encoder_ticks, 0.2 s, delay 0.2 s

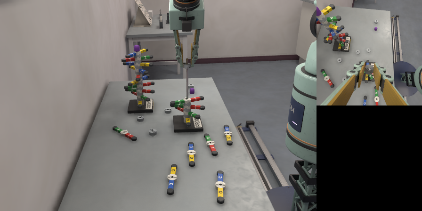R joints -7 23 129 -36 39 -47, 565 -62 291, -4 -38 -93, -100 9 1, 29. Torso joints 149. Camera 678 1141 645, 1 -91 -41, -100 1 -4
1970,2306,3521,1637,2488,1508,29,149

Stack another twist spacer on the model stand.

1971,2395,3554,1517,2394,1651,20,149
